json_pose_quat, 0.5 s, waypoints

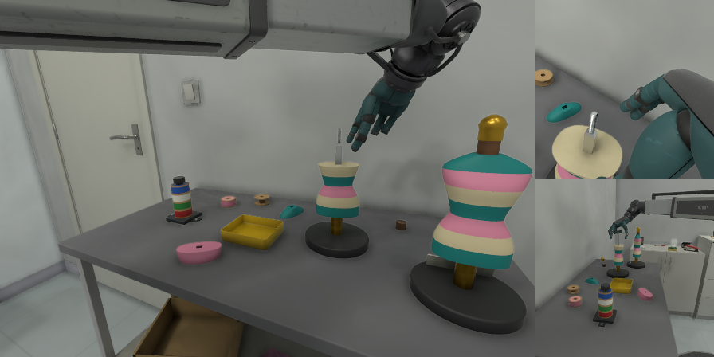R 629 -310 1033, -6 40 -92, 99 16 1, 75, tips 15 3 122, 24 92 122, 6 92 123, -9 31 78, -18 32 69. Base. Camera 87 -364 1094, 87 42 -25, 42 -90 -4
{"arm": {"position": [0.629, -0.310, 1.033], "rotation": [0.154, -0.632, -0.747, -0.134], "gripper": 0.075, "thumb": [0.015, 0.003, 0.122], "index": [0.024, 0.092, 0.122], "middle": [0.006, 0.092, 0.123], "ring": [-0.009, 0.031, 0.078], "little": [-0.018, 0.032, 0.069]}, "base": [0.000, 0.000, 0.000]}

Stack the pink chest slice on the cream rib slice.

{"arm": {"position": [0.624, -0.201, 1.049], "rotation": [0.121, -0.534, -0.833, -0.082], "gripper": 0.093, "thumb": [0.015, -0.010, 0.122], "index": [0.024, 0.103, 0.120], "middle": [0.006, 0.106, 0.123], "little": [-0.018, 0.032, 0.070]}}
